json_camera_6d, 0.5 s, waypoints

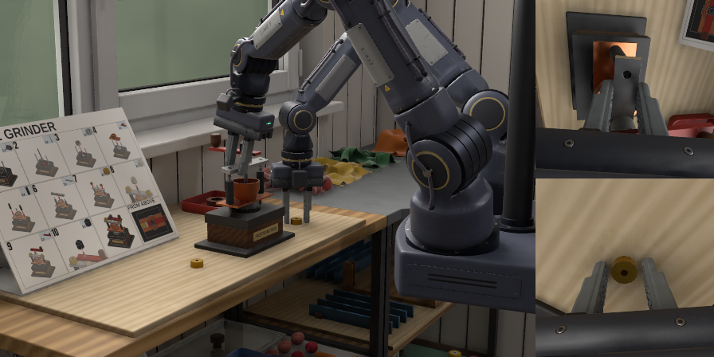R 64 86 1894, 0 98 21, 99 -3 13, 34. L -62 -24 1695, -17 93 32, -82 -31 49, 21. Base. Camera 520, 0 -98 -22
{"right": {"position": [0.064, 0.086, 1.894], "rotation": [-0.135, -0.209, 0.969, 0.991, -0.027, 0.132], "gripper": 0.034}, "left": {"position": [-0.062, -0.024, 1.695], "rotation": [-0.553, 0.175, -0.815, -0.816, -0.313, 0.486], "gripper": 0.021}, "base": [0.000, 0.000, 0.000]}

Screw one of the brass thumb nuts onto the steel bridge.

{"right": {"position": [0.063, 0.086, 1.894], "rotation": [-0.119, -0.211, 0.970, 0.993, -0.028, 0.116], "gripper": 0.000}, "left": {"position": [-0.063, -0.017, 1.697], "rotation": [-0.552, 0.174, -0.815, -0.833, -0.129, 0.537], "gripper": 0.000}, "base": [0.000, 0.000, 0.000]}
